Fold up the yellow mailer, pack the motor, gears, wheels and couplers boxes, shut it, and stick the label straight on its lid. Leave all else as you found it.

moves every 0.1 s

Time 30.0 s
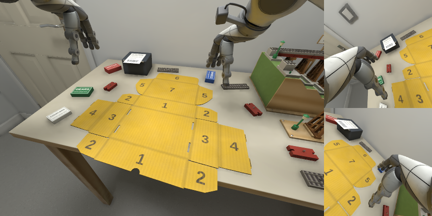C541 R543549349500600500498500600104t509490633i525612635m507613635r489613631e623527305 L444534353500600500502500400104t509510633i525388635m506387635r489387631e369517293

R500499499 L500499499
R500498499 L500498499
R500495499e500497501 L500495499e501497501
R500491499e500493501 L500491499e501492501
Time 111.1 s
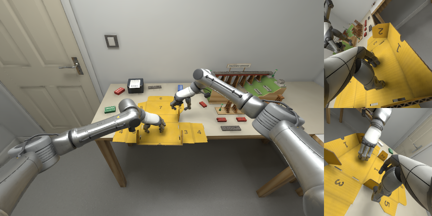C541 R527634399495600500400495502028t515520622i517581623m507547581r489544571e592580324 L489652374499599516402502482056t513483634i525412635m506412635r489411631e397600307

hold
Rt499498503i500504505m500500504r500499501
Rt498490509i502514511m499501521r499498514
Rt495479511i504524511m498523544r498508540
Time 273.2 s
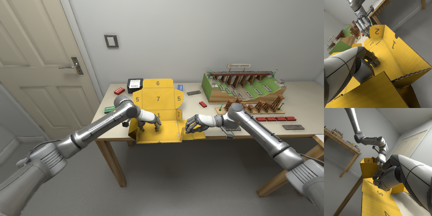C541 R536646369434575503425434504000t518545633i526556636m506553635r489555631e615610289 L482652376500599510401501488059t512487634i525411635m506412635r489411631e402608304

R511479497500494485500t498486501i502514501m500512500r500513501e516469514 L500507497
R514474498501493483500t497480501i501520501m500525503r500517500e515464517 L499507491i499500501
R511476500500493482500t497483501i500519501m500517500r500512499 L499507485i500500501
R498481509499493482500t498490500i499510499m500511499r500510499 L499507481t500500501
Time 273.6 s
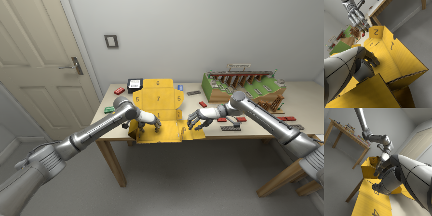C541 R542637368454589498412454496030t515528634i527574637m506574637r489571631e622595295 L482652374500599511401502488060t512487633i523411635m506412635r489411631e400609302

R484486517499493482500i499503499r500506500 L499507481
R477488522499493482500t500499500i499500499 L499507487499501501500t500499501
R476489523499493482500m500501500 Li503501501
R476489524499493482500r500501500
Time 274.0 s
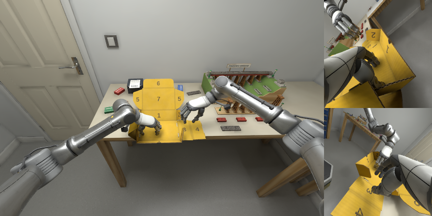C541 R536632377480598492403479486036t514524634i525577636m506576635r489577631e610584311 L483652370500599511401501489060t512488634i524411635m506412635r489411631e399610300

R475490523499493482500
R475491523499494482500 Li503501500
R478491521499494484500
R486493512500496490500 L499507496
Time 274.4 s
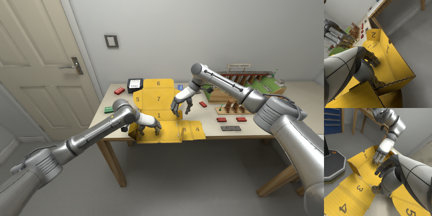C541 R527629387506599488403503477036t514524634i525577636m506577635r489577631e589574326 L483652370500599511401502488060t512487634i525411635m506412635r489411631e399610300

Lt500498499i502502500
hold
R501500498500500500500
hold
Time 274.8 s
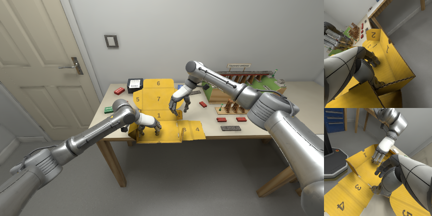C541 R526628388510599489403507476036t514524634i525577636m506577635r489577631e586573327 L483652369501599511401502488060t512487634i525411635m506412635r489411631e398610300

R499499499
R500499501 Li501503501
R501503512
R501508521 Lt500499501
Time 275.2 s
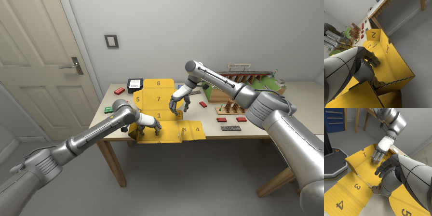C541 R526629391510599488403507476036t514524634i525577636m506577635r489577631e583573329 L483652369501599511401502488059t513486633i525411636m506412635r489411631e398610300

R500516514
R499523503
R501527498
R501525498 Lt500501500
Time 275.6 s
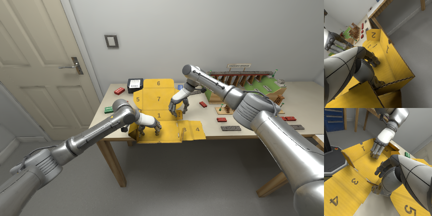C541 R526638394510599488403507476036t514524634i525577636m506577635r489577631e575576330 L483652369501599511401502488058t513486634i525411636m506412635r489411631e399610300

R500515499 Lt500501500i502503500
Lt500501500
R500499498
Rt500502500i500496499m500499500r500499500
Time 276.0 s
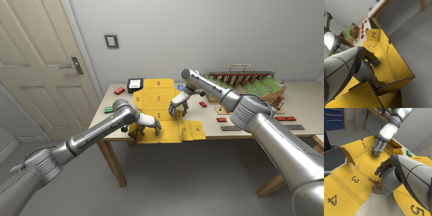C541 R526642394510599488403507476036t514524634i525577636m506577635r489577631e574577329 L483652369501599511401502488058t513486634i525411636m506412635r489411631e399610300

Rt501505500i500493499m500496500r500495500 Lt500502500
Li501503500
Rt501504500i500496500m500496500r500495500
Rt501504500i500497500m500496500r500495500
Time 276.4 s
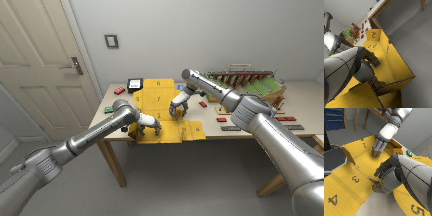C541 R526642394510599489403507476026t515529634i525570635m506573635r489572631e574578329 L483652369501599511401502488059t513486634i525412636m506412635r489411631e398610300

Ri500497500m500496500r500495500
Rt501504500i500496500m500496500r500495500
Rt501504500i500496500m500496500r500495500
Rt501504500i500496500m500496500r500495500 Lt500502500
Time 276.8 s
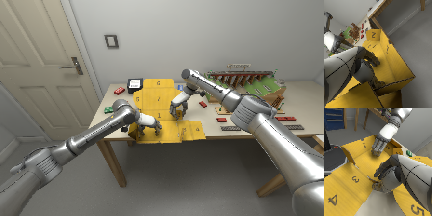C541 R526642394510599489403507476019t516533634i525567635m506568635r489567631e574577329 L483652369501599511401502488059t512487634i525412636m506412635r489411631e398610300

Rt501504500i500496500m500496500r500495500 Li501502500
Rt501504500i500496500m500496500r500495500
Rt501504500i500496500m500496500r500495500
Rt501504500i500496500m500496500r500495500
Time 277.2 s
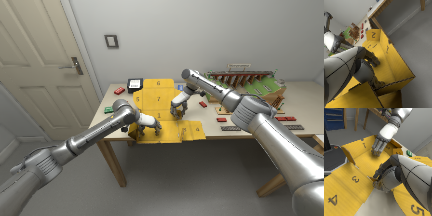C541 R526642394510599489403507476008t516538634i525561635m506563635r489560631e574577329 L483652369501599511401502488059t513487634i525412635m506412635r489411631e398610300

Rt501504500i500496500m500496500r500495500
Rt501504500i500496500m500496500
Rt500500501i500498500m500496500
Rt500499500i500501500m500496500 Lt500503500
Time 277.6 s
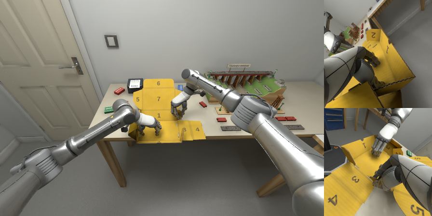C541 R526642394510599489403507476002t517540635i525558636m506558635r489556632e574577329 L483652369501599511401502488059t513487634i525411635m506412635r489411631e399610300

Rt501508497i499496498m500499499
Rt502516494i498492497m500499498r500498499
Rt502522492i498489496m500497498r500497499
R500500498500501500500t502520493m500496498 Li502502500
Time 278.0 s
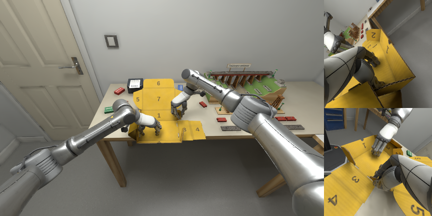C541 R526642394510599489403507476000t517542634i525557635m506558634r489556632e574578329 L483652369501599511401502488059t512487634i525412635m506412635r489411631e399610300

R497502492500507500500t502519493e513503497
R495504486500514499500t502518493i497489495r500496498
R496508483504516500500t502518493 Li501502500
R496510484508516501500t501518493
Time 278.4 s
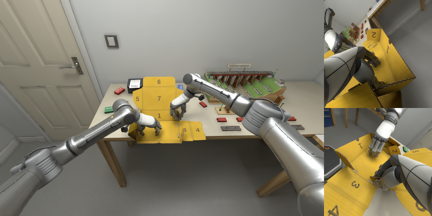C541 R524644390509599490401508492000t517543634i525557635m507557634r488555631e586581325 L483652369501599511401502489059t512487634i526412635m506412635r489411631e399610300

R496512485510516500500t501518493r500497499
R496514487510515500500t501518493i498490496
R496516490507511500500t501518493 Lt499503501i500501501
R498518494504507500500t501518493
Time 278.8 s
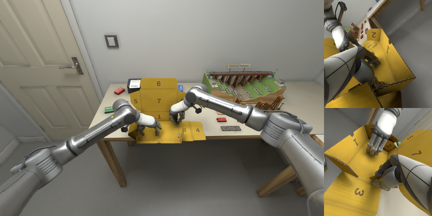C541 R521648386508600502401508513000t517543634i524557635m507557634r488556632e599586318 L483652369501599511401502489059t512487634i526412635m506412635r489411631e399610300

R500520497t501518493
R501520499t501517493 Li500501500
R501515500t501518493 Li500501500
R502512500t502519493
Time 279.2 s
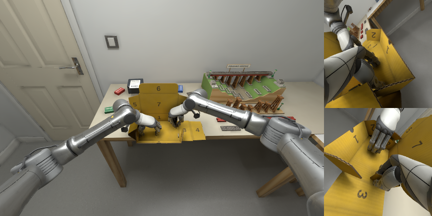C541 R521652386507600504401507516000t517542634i524556635m507556634r488555631e599589317 L483652370500599511401502489059t512487635i525412636m506412635r489411631e399610301

Rt502519493
Rt502519492
Rt502519492 L499505499t500500499i500502500
Rt502519492 L501492499t500501499i500500501m500499500r500499500
Rt502519493 L504475498t499503499i500497500m500496500r500497500
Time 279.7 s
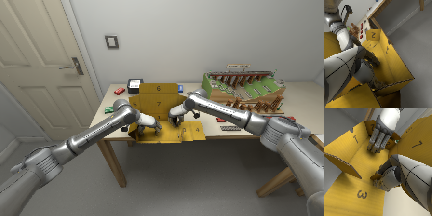C541 R521652386507600504401506516000t517542634i524555634m506556634r488555631e599590318 L483652370500599510401501489060t512488634i525412635m506412635r489411631e399610302

Rt502520493 L506457497t499504500i500494500m500495500r500495500
Rt502520493 L505450495t500501500i500498499m500499500r500499500
Rt502520493 L503452495499499499500t500502500i500497500m500497500r500497500
Rt502520493 L499459494499498496500t499505500i500494500m500495500r500495500
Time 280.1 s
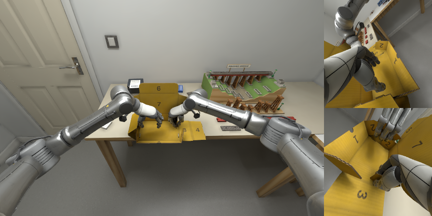C541 R521652386507600504401506516000t517541634i524555634m506556633r488554631e599589317 L485631367500599511401501488066t512490634i525409635m506408635r489407631e397602306

Rt502520493 L493475493499495491500t499509500i500490500m500491500r500491500
Rt502520493 L487490493498492486500t498510500i500490500m500490500r500490500
Rt502520492 L484497492497490484500
Rt502520492 L484499492498490484500r500497500
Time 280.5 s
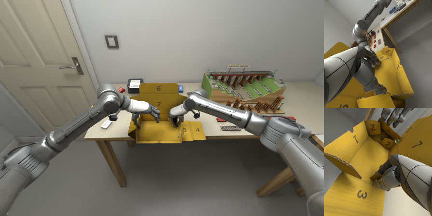C541 R521652386507600504401506516000t517541634i524555634m506556633r488554631e599589317 L481624365514598509404516479085t510500634i525398636m506398635r489397631e389606298

Rt502520492 L484499492498490484500
Rt502520492 L485499492498490484500
Rt502520493 L485499492498491484500
Rt502520493 L484499492498491484500
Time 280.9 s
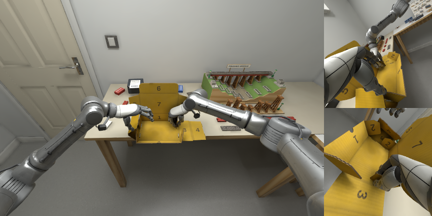C541 R521652386507600504401506516000t517541634i524555634m506556633r488554631e599589317 L476622361536593511414538465089t510502634i525396636m506396635r489396631e383614283

Rt502520493 L485499492498490484500
Rt502520492 L485499491498490484500
Rt502520492 L486499491498491484500e501520463
Rt502520492 L486500492498491484500t500502500i500498500m500498500r500498500
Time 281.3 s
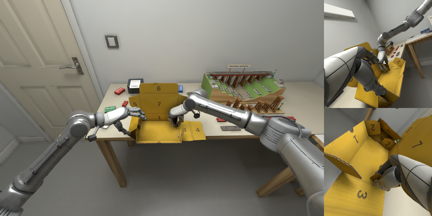C541 R521652386507600504401506516000t517541634i524555634m506556633r488554631e599589318 L469621357556581515432556452089t510502634i525396636m506396635r489396631e381622266

Rt502520492 L486500492498490484500
Rt502520492 L487501493498490484500i500498500m500498500r500498500
Rt502520493 L488506496498491485500
Rt502520493 L490509498498491484500
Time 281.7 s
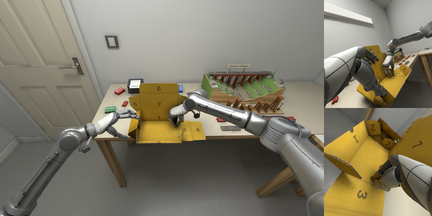C541 R521652386507600504401506516000t517541634i524555634m506556633r488554631e599590318 L463620354572566522455568442093t510504634i525394636m506394635r489394631e384630251

Rt502520493 L490511499498490484500
Rt502520492 L490512499498490484500
Rt502520492 L490512498498491484500
Rt502520492 L489512498498491485500
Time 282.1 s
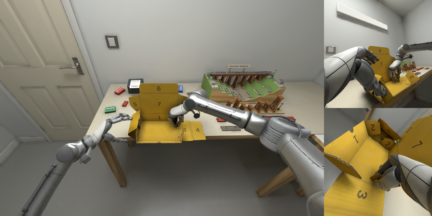C541 R521652386507600504401506516000t517541634i524555634m506556633r488554631e599590318 L459624354582548532482574435094t510504634i525394636m506394635r489394631e392637239

Rt502520492 L490513498498490485500
Rt502520493 L491514497498490484500
Rt502520493 L491514497498491484500
Rt502520493 L492515497498491485500
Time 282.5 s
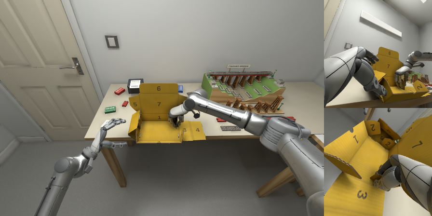C541 R521652387507600504401506516000t517541634i524555634m506556633r488554631e599590318 L453630353586526544513572432094t510504634i525394636m506394635r489394631e405644228

Rt502520492 L497518500498492487500
Rt502520492 L505522503499493490500e533509495
Rt502520492 L517520507500494492500e523506500
Rt502520492 L526515509500495495500t500501500i500499500m500499500r500499500e519505504
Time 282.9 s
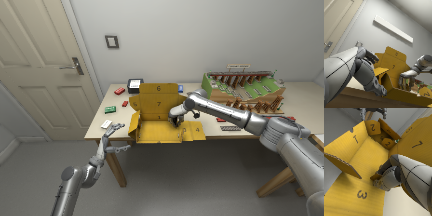C541 R521652387507600504401506516000t517541634i524555634m506556633r488554631e599590318 L456638354583512554533567434094t510504634i525394636m506394635r489394631e420648225

Rt502520493 L530508508500494495500e527505502
Rt502520493 L529503506500493495500t500499500i500501500m500501500r500501500
Rt502520493 L519500504499495497500t500496500
Rt502520492 L507499502499498500500t500489501i500506501m500504500r500503500
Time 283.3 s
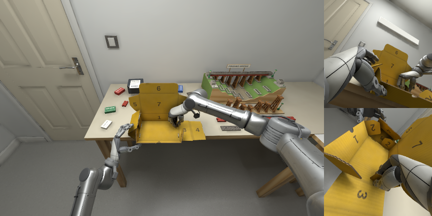C541 R521652387507600504401506516000t517541634i524555634m506556633r488554631e598590318 L466639357579507561543565437092t510503634i525394636m506395635r489394631e431649225

Rt502520492 L500499502499499501500t500498500i500502500
Rt502520492 L500499502499499501500t500496500m500501500r500504500
Rt502520492 L501498502499499501500t500487501i500506501m500503501r500504500
Rt502520492 L502498502499499501500t501476500i499512501m500506500r500504500
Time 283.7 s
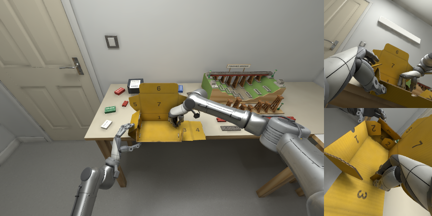C541 R521652387507600504401506516000t517541634i524555634m506556633r488554631e599590318 L467639358578509562543564437084t511498634i525398636m506397635r489398631e430649225

Rt502520492 L501498503499498501500t501465498i499518501m500510500r500502500
Rt502520493 L501498502t500477498i499510500m500506499
Rt502520492 L501498502499499500500t500483496i500512498m500512499r500502500
Rt502520492 L501498503499499501500t499492497i500509498m500512499r500503500
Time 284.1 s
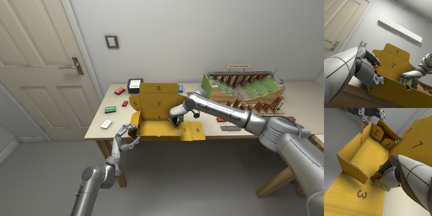C541 R521652387507600504402506516000t517541634i524555634m506556633r488554631e598589318 L467638358577510563544564437044t515471634i524414637m506407635r489400631e427649226

R503512499500500499500t502520492 L501498503499499501500t498500499i500504499m500507500r500503500
Rt502520492 L501499502499499501500t498507501i501499500m500504501r500510500
Rt502520493 L502499502500499501500t497516501i501492500m500497501
Rt502520493 L502499503501499501500t498511501i501498500m500502500r500512500
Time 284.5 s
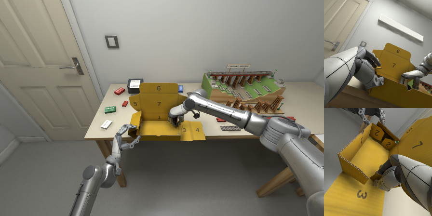C541 R521652387507600504402506516000t517541634i524555634m506556633r488554631e599590318 L467638359576512564544564437044t514476634i525417635m506415635r489409631e425649226

Rt502520493 L502499503502499502500t498511501i500496500m500498500r500504500
Rt502520492 L502500503503500502500t499506500i500499500m501500500r500503500
Rt502520492 L502500503504500502500t499508500i500495500m500496500r500497500
Rt502520492 L502500503504499502500t499503500i500498500m500499500r500499500
